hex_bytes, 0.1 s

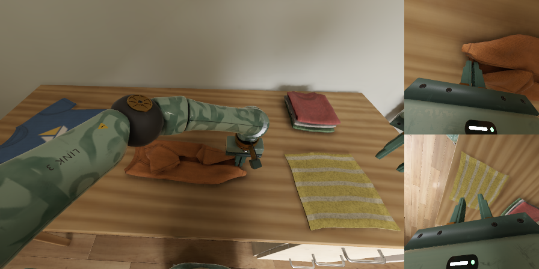R 404 306 189, -1 100 -1, -58 0 81, 28. L 132 531 314, 0 100 0, -100 0 9, 4. Base. Head 3 50. Camera 1358, 0 77 64, 100 0 0

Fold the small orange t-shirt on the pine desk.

800800800800800800BE08087FF810800800800B11800800800800800
